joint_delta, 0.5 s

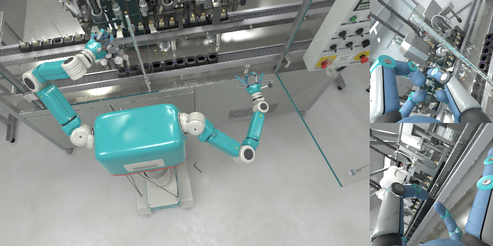R joints -36 46 44 102 -13 35 -81, 321 -643 982, 97 11 23, 18 36 -91, 17, tips 0 -15 111, 97 0 108, 0 15 111, -94 0 110. L joints 127 53 -35 109 -101 83 -36, 323 23 1431, 75 -63 -18, -65 -75 -10, 6, tips 0 0 123, 19 0 91, 0 -20 91, -19 0 91. Torso joints 358. Camera -507 -191 2317, 40 -3 -92, -16 -99 -4

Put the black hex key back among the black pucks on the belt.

R482466372494514434539501t500500500i500500500m500501500r497500497 L501500500499500500499501t500500500i500500500m500500500r500500500
